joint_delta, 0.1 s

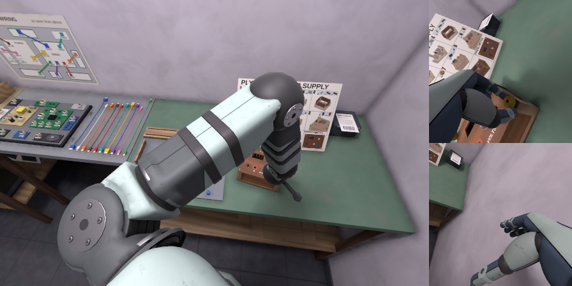R joints 166 -1 -85 100 -79 -37 -11, 332 -454 549, 0 0 -100, 100 0 0, 81, tips 13 -10 103, 18 89 104, 3 90 105, -11 90 102. L joints 112 -10 12 101 20 26 18, 531 118 96, 2 2 -100, -100 -7 -2, 10, tips 14 -23 104, 13 -55 105, 6 -37 53, -8 -36 47. Torso joints 838. Base. Head 43 52. Camera 109 50 764, 45 42 -79, 69 -73 0

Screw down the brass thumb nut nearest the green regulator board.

L500500500499500499500501t500500500i500498500m500501505r500501503 B500500500
